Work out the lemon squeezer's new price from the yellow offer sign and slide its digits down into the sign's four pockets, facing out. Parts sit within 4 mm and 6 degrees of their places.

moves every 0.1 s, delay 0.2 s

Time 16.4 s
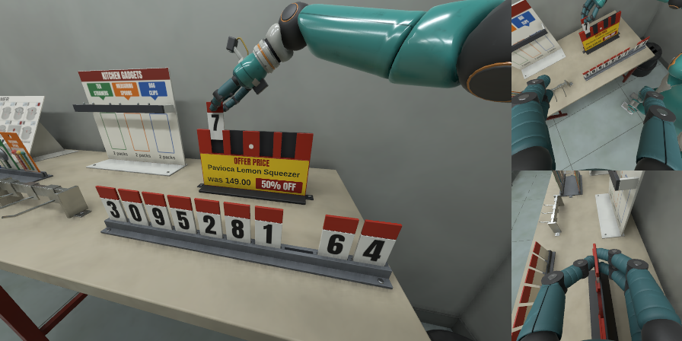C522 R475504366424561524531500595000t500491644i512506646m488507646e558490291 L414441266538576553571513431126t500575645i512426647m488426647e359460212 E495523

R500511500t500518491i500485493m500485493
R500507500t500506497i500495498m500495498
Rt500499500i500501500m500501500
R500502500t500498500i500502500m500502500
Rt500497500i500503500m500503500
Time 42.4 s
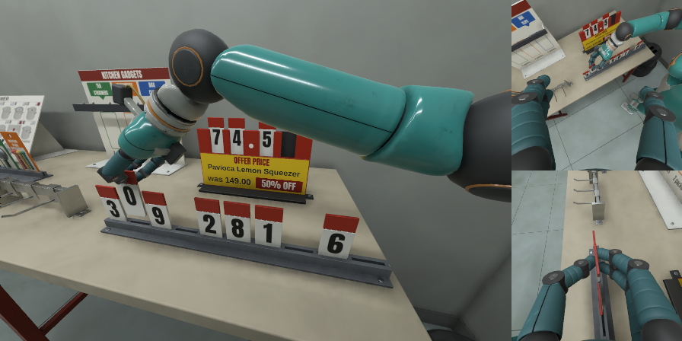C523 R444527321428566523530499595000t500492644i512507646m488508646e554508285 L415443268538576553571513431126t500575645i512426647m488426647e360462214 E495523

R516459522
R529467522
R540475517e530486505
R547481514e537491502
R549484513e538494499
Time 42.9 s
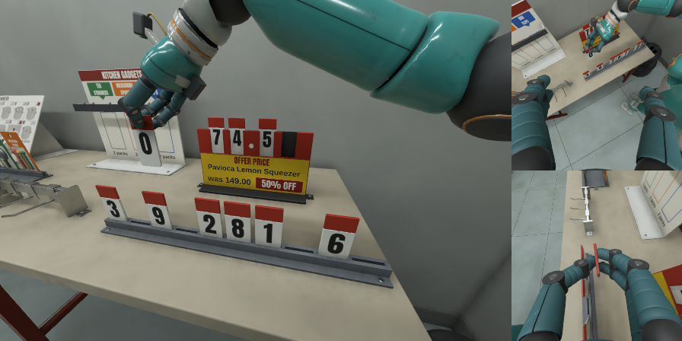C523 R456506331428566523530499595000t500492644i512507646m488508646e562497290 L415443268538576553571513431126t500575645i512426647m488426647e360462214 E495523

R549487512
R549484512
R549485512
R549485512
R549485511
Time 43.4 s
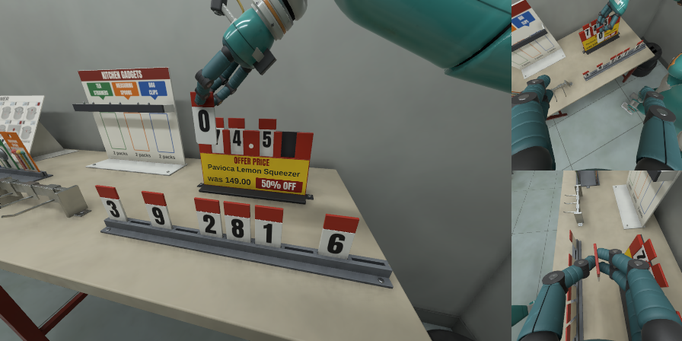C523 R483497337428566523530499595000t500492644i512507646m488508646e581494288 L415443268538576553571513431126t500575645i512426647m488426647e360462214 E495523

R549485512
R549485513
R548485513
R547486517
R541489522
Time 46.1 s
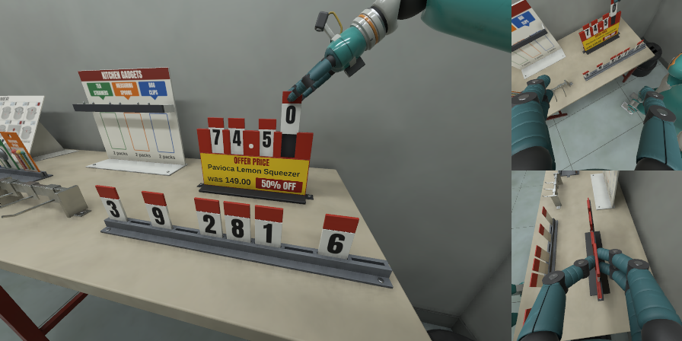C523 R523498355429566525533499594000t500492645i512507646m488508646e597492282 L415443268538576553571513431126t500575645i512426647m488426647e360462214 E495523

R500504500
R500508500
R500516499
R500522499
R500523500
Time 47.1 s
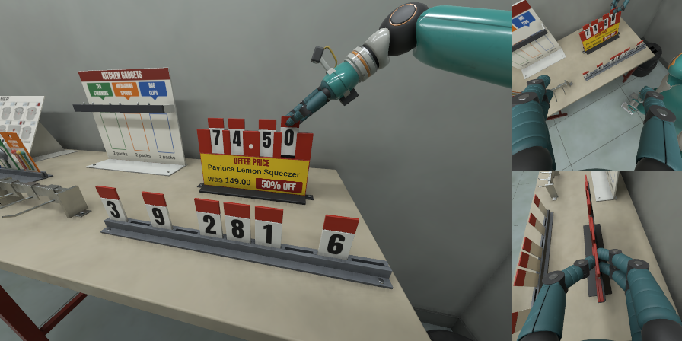C523 R523512355430566525533499594000t500492645i512507646m488508646e598499278 L415443268538576553571513431126t500575645i512426647m488426647e360462213 E495523

Rt500498500i500502500m500502500
Rt500497500i500503500m500503500
Rt500496500i500504500m500504500
Rt500490500i500510500m500509500
R500500500t500492500
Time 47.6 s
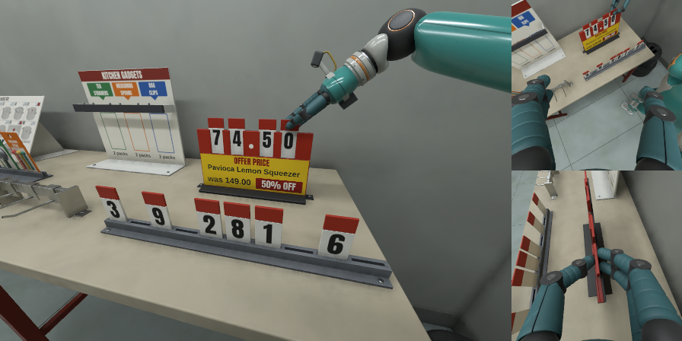C523 R523513355430566525533499594005t500488645i512510646m488511647e598499278 L415443268538576553571513431126t500575645i512426647m488426647e360462213 E495523

R500499500t500496500i500505500m500504500
R500495500t500492500i500509500m500509500
R500488500t500484500i500516500m500516500
R500477500t500477500i500524500m500523500
R501468497t500476500i500524500m500524500
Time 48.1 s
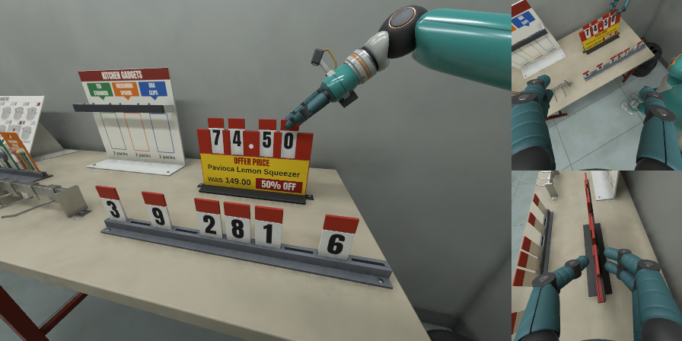C523 R523511355430566525533499594032t500475645i512523647m488524647e598498279 L415443268538576553571513431126t500575645i512426647m488426647e360462213 E495523

R504463486
R508465474
R512475461t500497500
R514486453
R514491452
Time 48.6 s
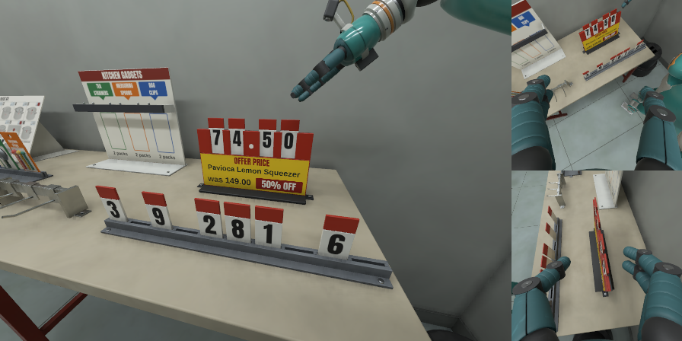C523 R526494345430566526533499594078t500452645i512547647m488547647e605492276 L415443268538576553571513431126t500575645i512426647m488426647e360462213 E495523

R513492456499500500500
R510494463
R508495471
R505497481
R503498489
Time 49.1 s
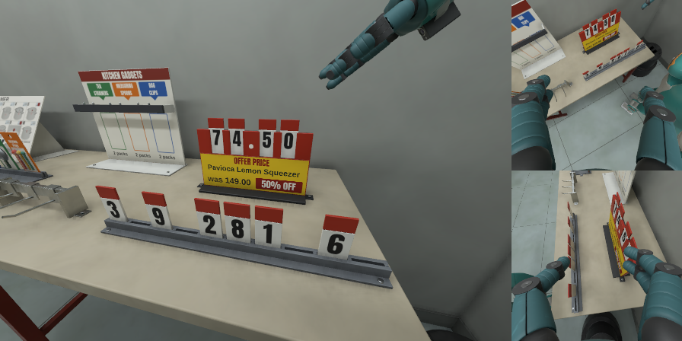C523 R532490323430567526534499594079t500451645i512547647m488547647e619492264 L415443268538576553571513431126t500575645i512426647m488426647e360462214 E495523

hold
R501499499
R500500500
hold
hold
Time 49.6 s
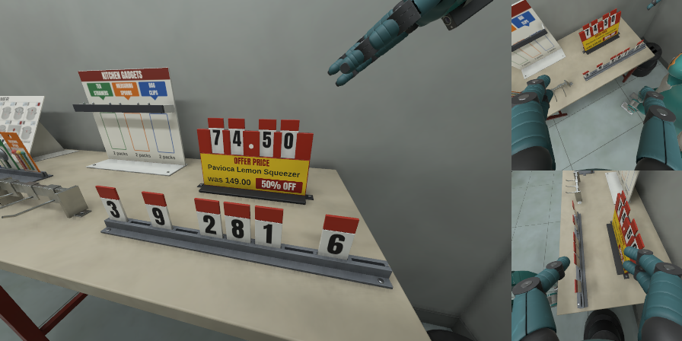C523 R533489319430567525533499594079t500451645i512547647m488547647e620491262 L415443268538576553571513431126t500575645i512426647m488426647e360462213 E495523

hold
hold
hold
hold
hold
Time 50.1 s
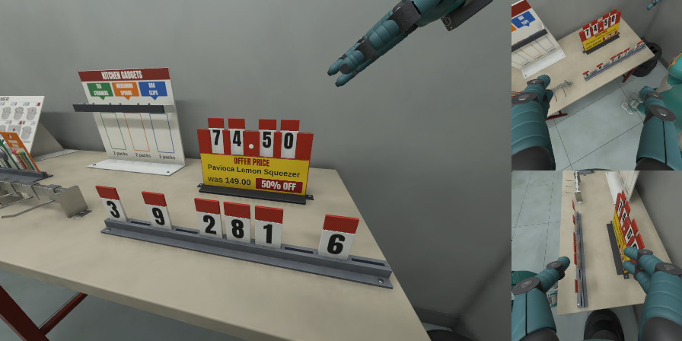C523 R533489320430567525533500594079t500451645i512547647m488547647e620491262 L415443268538576553571513431126t500575645i512426647m488426647e360462213 E495523

done
